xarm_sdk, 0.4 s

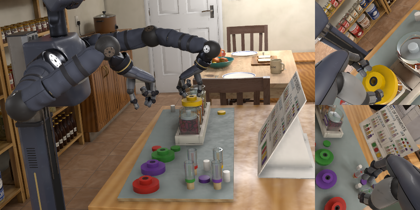R 461 -410 285, 0 1 -100, 77 64 0, 24, tips 15 27 124, 24 66 125, 6 66 125, -10 40 66, -21 39 60. L 564 89 176, -1 -1 -100, 96 -29 -1, 42, tips 25 -16 124, 24 -77 126, 5 -71 125, -10 -43 56, -22 -42 51. Base. Camera 753 -1741 669, -17 95 -28, 98 16 -8
right.set_servo_cartesian([460.5, -410.1, 285.5, 179.9, -0.3, 130.0])
right.set_gripper_position(214)
right.move_thumb(14.8, 27.2, 124.4)
right.move_index(23.9, 66.3, 125.0)
right.move_middle(6.2, 66.5, 125.2)
right.move_ring(-9.9, 40.0, 66.0)
right.move_little(-21.5, 38.8, 59.9)
left.set_servo_cartesian([564.3, 88.7, 176.5, -179.4, 0.9, 73.1])
left.set_gripper_position(376)
left.move_thumb(25.3, -16.5, 124.2)
left.move_index(23.7, -76.8, 125.6)
left.move_middle(5.1, -71.1, 125.3)
left.move_ring(-10.0, -42.8, 56.1)
left.move_little(-22.2, -42.2, 51.0)
base.move(0.0, 0.0, 0.0)

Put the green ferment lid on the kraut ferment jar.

right.set_servo_cartesian([460.2, -410.5, 285.4, 179.8, -0.3, 130.0])
right.set_gripper_position(212)
right.move_thumb(15.1, 26.7, 124.3)
right.move_index(23.9, 67.2, 125.3)
right.move_middle(6.4, 65.8, 125.1)
right.move_ring(-9.9, 40.0, 65.9)
right.move_little(-21.3, 38.7, 60.0)
left.set_servo_cartesian([552.2, 51.8, 221.7, -179.5, 0.7, 84.4])
left.set_gripper_position(519)
left.move_thumb(16.6, -9.6, 124.3)
left.move_index(23.8, -83.1, 125.6)
left.move_middle(6.2, -83.7, 125.4)
left.move_ring(-9.9, -40.4, 62.3)
left.move_little(-21.5, -40.1, 55.9)
